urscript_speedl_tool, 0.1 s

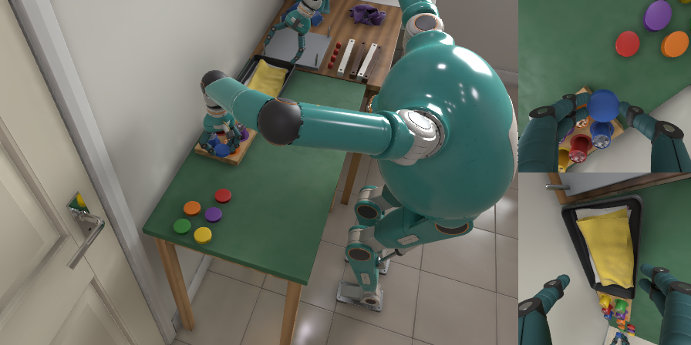R 88 872 1325, -48 86 -17, 82 38 -43, 100, tips 0 -59 146, 12 58 147, -12 57 147. L -101 909 870, 1 100 0, -90 1 -43, 38, tips 0 27 144, 12 -27 146, -12 -29 146. Base. Camera 1009, 1 76 65, 100 -1 0

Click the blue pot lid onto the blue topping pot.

speedl(in_tool([0.000, 0.000, 0.000, 0.00, 0.00, 0.00]), a=5) # right
rq_move(53) # right
set_thumb([0.000, 0.000, 0.000]) # right
set_index([0.000, 0.000, 0.000]) # right
set_middle([0.000, 0.000, 0.000]) # right
speedl(in_tool([-0.161, -0.001, -0.009, 0.00, 0.00, 0.00]), a=5) # left
rq_move(208) # left
set_thumb([0.000, 0.000, 0.000]) # left
set_index([0.000, 0.000, 0.000]) # left
set_middle([0.000, 0.000, 0.000]) # left
set_base([0.000, 0.000, 0.00])
